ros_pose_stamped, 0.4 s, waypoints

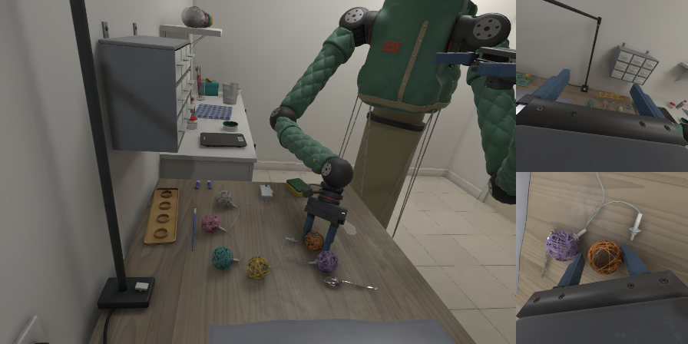R 842 89 29, 45 9 -89, -21 -96 -21, 66. L 803 266 539, 70 -71 -7, -71 -70 5, 110. Camera 1479 322 557, -72 -53 -44, -62 78 10
right_pose: {position: {x: 0.8419, y: 0.0885, z: 0.0295}, orientation: {x: -0.963, y: 0.128, z: -0.225, w: 0.077}}
right_gripper: {position: 0.0663}
left_pose: {position: {x: 0.8032, y: 0.2657, z: 0.5392}, orientation: {x: 0.682, y: -0.267, z: 0.621, w: 0.281}}
left_gripper: {position: 0.1100}

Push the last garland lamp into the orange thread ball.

right_pose: {position: {x: 0.8286, y: 0.0689, z: 0.0807}, orientation: {x: -0.964, y: 0.169, z: -0.197, w: 0.058}}
right_gripper: {position: 0.0477}
left_pose: {position: {x: 0.8026, y: 0.2655, z: 0.5397}, orientation: {x: 0.682, y: -0.267, z: 0.621, w: 0.280}}
